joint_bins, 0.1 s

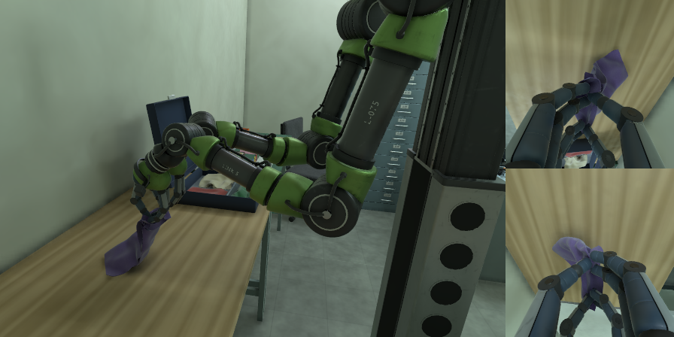R joints -27 11 97 -17 -61 -150, 583 9 984, 15 11 -98, -99 -2 -15, 0, tips 0 -5 146, 12 9 145, -12 7 147. L joints -15 6 103 -9 -61 -161, 584 91 984, 15 -10 -98, 99 2 15, 0, tips 0 5 145, 12 -8 143, -12 -4 147. Torso joints 745. Base. Camera 227 762 1356, 14 -94 -31, -99 -16 5

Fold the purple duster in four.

128 128 134 127 124 127 1 128 128 128 128 128 128 128 128 128 127 129 134 127 125 127 0 128 128 128 128 128 128 128 128 128 128 128 128 128
